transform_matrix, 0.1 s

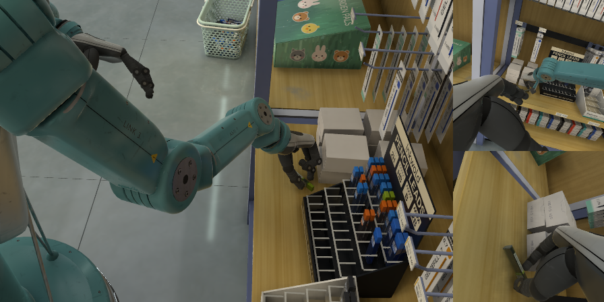R 628 -226 435, 2 -42 -91, 100 4 0, 7, tips 14 30 124, 15 62 125, 6 44 74. L 381 47 620, -30 -77 -57, -94 35 3, 96, tips 15 12 123, 21 -106 124, 4 -106 125. Camera 72 -603 1182, 47 52 -71, 75 -66 0
right matrix: -0.039 0.999 0.020 0.628 0.906 0.044 -0.422 -0.226 -0.422 0.002 -0.906 0.435; gripper: 0.007; thumb: 0.014 0.030 0.124; index: 0.015 0.062 0.125; middle: 0.006 0.044 0.074
left matrix: -0.171 -0.938 -0.302 0.381 -0.540 0.346 -0.767 0.047 0.824 0.032 -0.566 0.620; gripper: 0.096; thumb: 0.015 0.012 0.123; index: 0.021 -0.106 0.124; middle: 0.004 -0.106 0.125

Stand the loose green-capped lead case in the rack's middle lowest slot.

right matrix: -0.041 0.999 0.017 0.627 0.906 0.044 -0.422 -0.227 -0.422 -0.002 -0.907 0.432; gripper: 0.001; thumb: 0.015 0.035 0.124; index: 0.016 0.058 0.125; middle: 0.006 0.044 0.075
left matrix: -0.171 -0.938 -0.303 0.381 -0.540 0.346 -0.767 0.047 0.824 0.032 -0.566 0.620
